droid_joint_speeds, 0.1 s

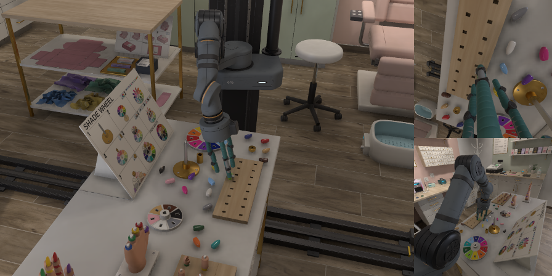R joints 45 -43 43 94 7 48 -74, 594 -57 49, 6 23 -97, 71 -70 -12, 51. Torso joints 702. Base. Camera 1769 -139 985, -82 1 -57, 1 100 1

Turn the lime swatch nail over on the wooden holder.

[0.01, 0.00, 0.00, 0.01, 0.01, -0.01, -0.01, 0.60, 0.000, 0.000, 0.000, 0.00]
